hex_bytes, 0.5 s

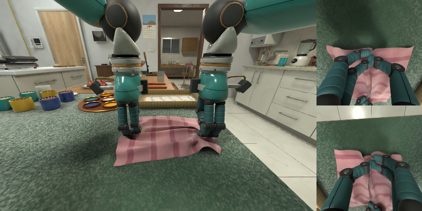R 120 166 244, 0 100 2, 1 2 -100, 0, tips 0 6 139, 12 16 145, -12 15 144. L -64 168 238, 1 100 0, 0 0 100, 0, tips 0 4 139, 12 -5 142, -12 10 141. Base. Head 0 22. Camera 181, 0 38 93, 100 0 0

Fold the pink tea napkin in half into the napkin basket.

804804795800800800FFF8008008008008008008008008007F8803799800800800FFF800800800800800800800800800800800800800800
